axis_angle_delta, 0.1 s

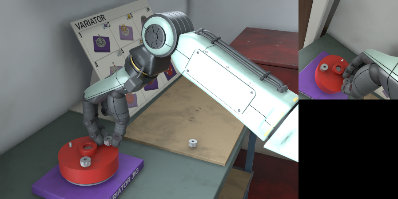R 611 -53 893, 0 0 -100, 100 -1 0, 13, tips 19 40 149, 31 72 150, 8 73 150, -13 48 79. Camera 238 451 1278, 44 -79 -43, -88 -48 0

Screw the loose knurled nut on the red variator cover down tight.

position: 0.0 0.0 0.0; rotation: 0.04 -0.07 1.00 6.5; gripper: 0.0; thumb: 0.1 0.6 -0.2; index: 0.0 -0.2 0.0; middle: 0.0 -0.2 -0.1; ring: 0.0 0.0 0.0
